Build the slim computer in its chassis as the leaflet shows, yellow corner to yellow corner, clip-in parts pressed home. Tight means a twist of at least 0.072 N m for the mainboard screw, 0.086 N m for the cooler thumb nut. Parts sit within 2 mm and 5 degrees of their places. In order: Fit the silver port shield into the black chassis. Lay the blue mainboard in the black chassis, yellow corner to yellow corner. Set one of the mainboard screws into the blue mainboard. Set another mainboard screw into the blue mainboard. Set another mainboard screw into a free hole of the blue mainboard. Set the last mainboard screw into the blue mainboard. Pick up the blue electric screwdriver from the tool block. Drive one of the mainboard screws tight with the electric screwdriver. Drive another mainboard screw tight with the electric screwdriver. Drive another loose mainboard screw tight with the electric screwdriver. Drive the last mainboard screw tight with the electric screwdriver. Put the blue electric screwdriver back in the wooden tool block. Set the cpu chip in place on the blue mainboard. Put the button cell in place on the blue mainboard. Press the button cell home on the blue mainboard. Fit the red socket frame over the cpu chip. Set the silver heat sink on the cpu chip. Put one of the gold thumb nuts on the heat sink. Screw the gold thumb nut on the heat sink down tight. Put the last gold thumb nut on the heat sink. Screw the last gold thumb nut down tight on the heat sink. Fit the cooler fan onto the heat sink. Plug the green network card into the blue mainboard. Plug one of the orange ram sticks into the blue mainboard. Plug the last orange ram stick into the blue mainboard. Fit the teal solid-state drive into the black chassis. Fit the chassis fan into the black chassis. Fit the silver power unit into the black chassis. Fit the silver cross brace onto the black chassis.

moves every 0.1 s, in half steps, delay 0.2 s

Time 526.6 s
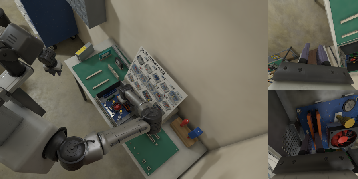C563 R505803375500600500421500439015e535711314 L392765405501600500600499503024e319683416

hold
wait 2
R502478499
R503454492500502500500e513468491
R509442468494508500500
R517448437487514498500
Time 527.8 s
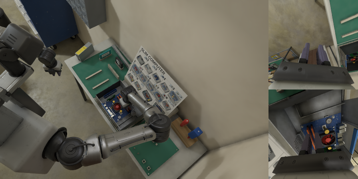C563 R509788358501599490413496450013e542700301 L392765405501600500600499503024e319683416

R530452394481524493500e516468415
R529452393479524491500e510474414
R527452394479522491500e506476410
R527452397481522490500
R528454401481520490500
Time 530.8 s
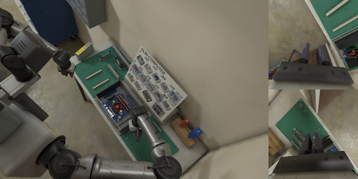C563 R523764307505591458401500487013e543688256 L413765404500600500599499485024e344683428

R498500507500498500500 B500500496
hold
R500500500
hold
hold
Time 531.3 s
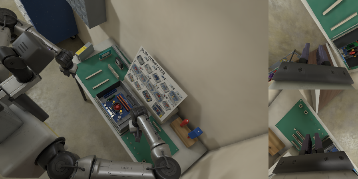C563 R523764307505590458401500486013e542688255 L416765403501600500598499482024e347683430

R500504500 L500504500
R500514500e500514500 L500514500e500514500
R500530500e500530500 L500530500e500530500
R500544500e500542500 L499544498e500542500
R500552500e500548503 L499554498e503550500
R500548500e501546502 L500548500e503546500
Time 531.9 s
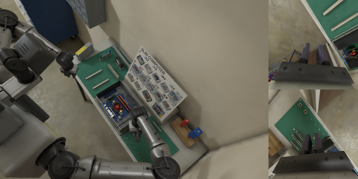C563 R523766307505590458401500486013e542691256 L416767403501600500598499482024e347686430

R500544500e500544500 L501544502e500544500
R500546500e500546500 L500544500e497544500
R500548500e500548500 L500548500e500548500
R500548500e500548500 L500548500e500548500
R500544500e500546500 L500544500e500546500
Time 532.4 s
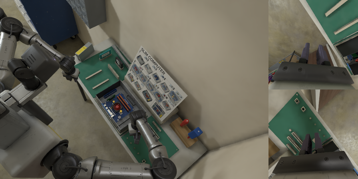C563 R523780307505590458401500486013e542703256 L416781403501600500598499482024e348698430

R500538500e500540500 L500540500e500540500
R500530500e500536497 L500530500e497534500
R500516500e500522497 L500516500e499522498
hold
hold
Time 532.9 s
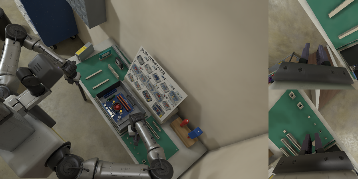C563 R523790307505590458401500486013e542715256 L416791403501600500598499482024e348709430

hold
hold
L509500516500484500526
L520498535502464499500
L532496555502446496500
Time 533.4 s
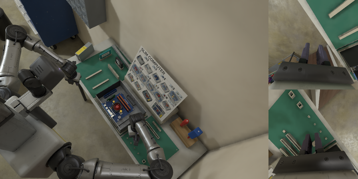C563 R523791307505590458401500486013e542715255 L416792403501600500598499482024e347710430

L538496565502434496500
L542498570500428497500
L543498571500426497500e524498503
L542496572500428494500
L542496572500428494500
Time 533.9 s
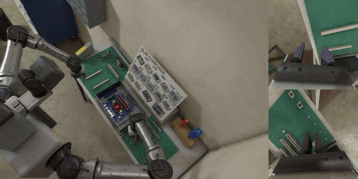C563 R523792307505590458401500486013e542715255 L424792417502600501595497530050e350712430

L540498571500428494500
L540496571500426494500
L542496572499428493500e535506501
L542496572499428493500e540504500
L543496571499428493500e544506499
